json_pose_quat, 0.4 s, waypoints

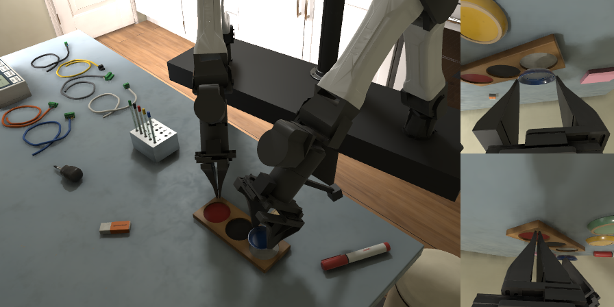R 463 36 25, 49 42 -76, -65 76 0, 2. L 504 189 47, 58 -26 -77, 41 91 0, 54. Camera 899 477 668, -56 -51 -65, -64 77 -5
{"right": {"position": [0.463, 0.036, 0.025], "rotation": [0.323, -0.323, 0.881, 0.118], "gripper": 0.002}, "left": {"position": [0.504, 0.189, 0.047], "rotation": [0.331, 0.196, 0.920, -0.069], "gripper": 0.054}}

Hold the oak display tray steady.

{"right": {"position": [0.463, 0.036, 0.026], "rotation": [0.324, -0.323, 0.882, 0.117]}, "left": {"position": [0.504, 0.194, 0.027], "rotation": [0.332, 0.195, 0.920, -0.068], "gripper": 0.053}}
